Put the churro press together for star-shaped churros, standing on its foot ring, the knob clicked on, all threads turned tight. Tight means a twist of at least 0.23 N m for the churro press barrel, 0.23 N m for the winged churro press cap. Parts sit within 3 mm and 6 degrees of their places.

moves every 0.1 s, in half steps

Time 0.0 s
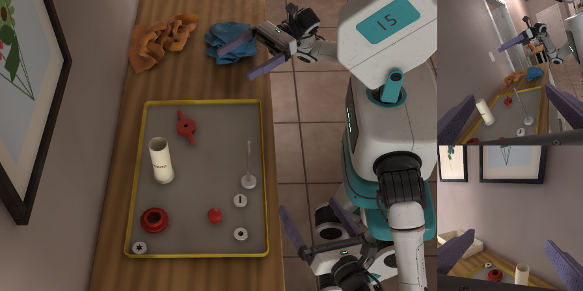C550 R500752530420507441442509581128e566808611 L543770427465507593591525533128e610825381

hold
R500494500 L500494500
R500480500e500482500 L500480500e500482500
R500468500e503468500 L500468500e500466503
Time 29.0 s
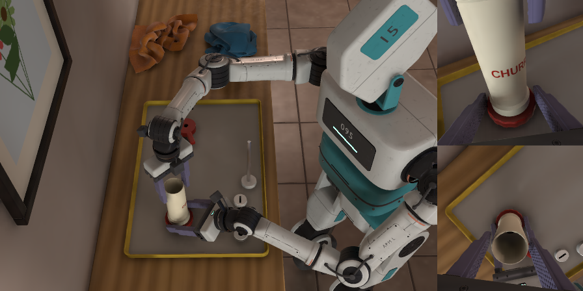C550 R458814467500600500567500574070e487761534 L456846468422550539544500590085e576823413

R500502500500394500500
R500500500500394500500
R498500499500394500500
R498500499500394500500
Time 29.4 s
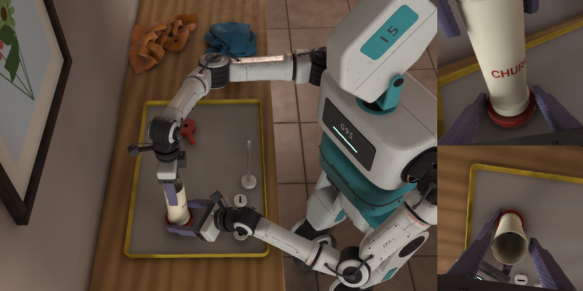C550 R458814467500600500492500600070e487761534 L456846468422550539544500590085e576823413

R500500500500394500500
R500500500500394500500
R500502500500394500500
R500502500498394499500
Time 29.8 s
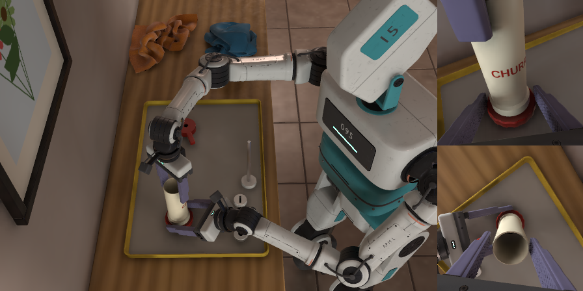C550 R458814467500600500422500562070e487761534 L456846468422550539544500590085e576823413

R500500500498394499500
R500500500500394500500
R500500500500394500500
R500500500500394500500
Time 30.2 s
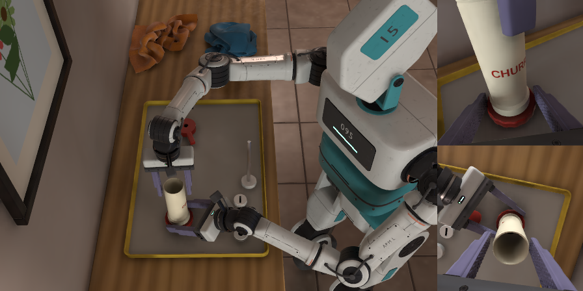C550 R458814467500600500401500486070e487761535 L456846468422550539544500590085e576823413

R498500499500394500500
R498502499500394500500
R500502500500394500500
R500500500500398500500
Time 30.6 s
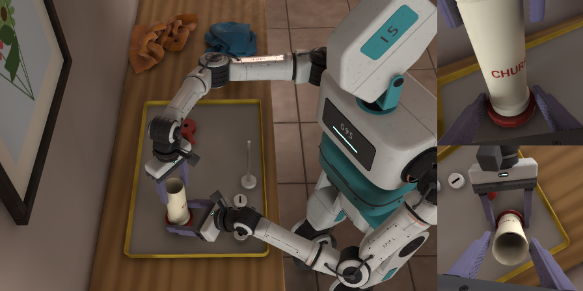C550 R458814467500600500442500418070e487761535 L456846468422550539544500590085e576823413

R500500500500412500500
R500500500500432500460
R499500502500464500460
R500500500500490500460
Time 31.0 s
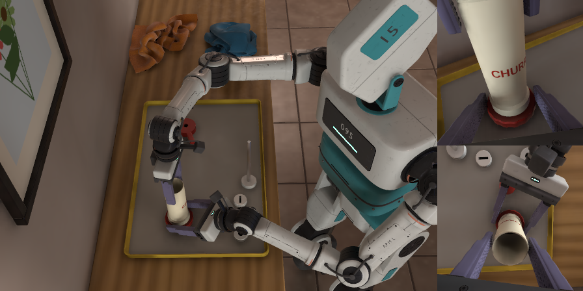C550 R458814467500600500480500402057e487761535 L456846468422550539544500590085e576823413

R500500500500498500460
R500500500500500500490
R500500500500500500490
R500500500500506500490
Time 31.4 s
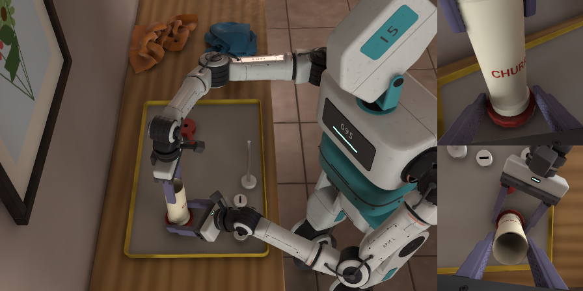C550 R458814467500600500480500402056e487761535 L456846468422550539544500590085e576823413

R500500500500536500500
R500500500500568500500
R500500500500590500500
R500502500500602500500
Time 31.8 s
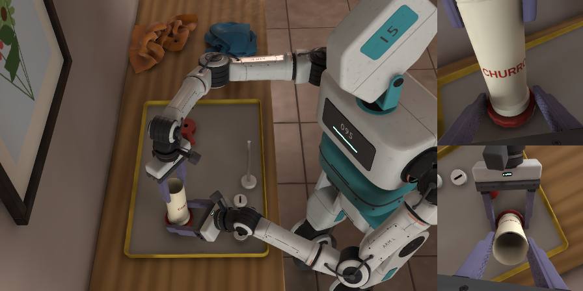C550 R458814467500600500431500427056e487761535 L456846468422550539545500590085e576823413

R500502500500608500500
R500502500500610500500
R500502500500610500500
R500502500500608500500
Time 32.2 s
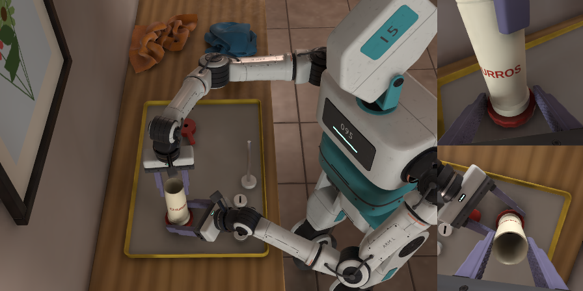C550 R458814467500600500400500502056e487761535 L456846468422550539545500590085e576823413

R500502500500608500500
R500502500500608500500
R500502500500610500500e500496500
R500502500500610500500
